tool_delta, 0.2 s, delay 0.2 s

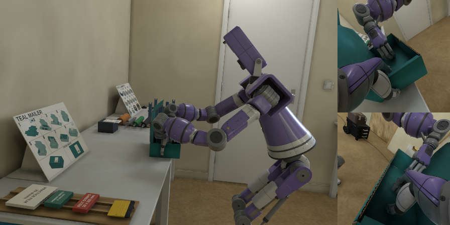R 35 515 1675, -1 100 5, -9 5 -99, 40, tips 15 19 124, 21 75 125, 4 74 125, -13 75 122. L -5 508 1507, 0 100 0, -2 0 -100, 23, tips 15 -28 124, 21 -66 126, 4 -67 125, -13 -68 121. Base. Camera 1314, 1 19 98, 100 -6 0

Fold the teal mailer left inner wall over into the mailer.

R501498513503500500504t500500500i500508501r500500500 L499508503499500500484t502483495i499516496m500507498r500502500 B500500500
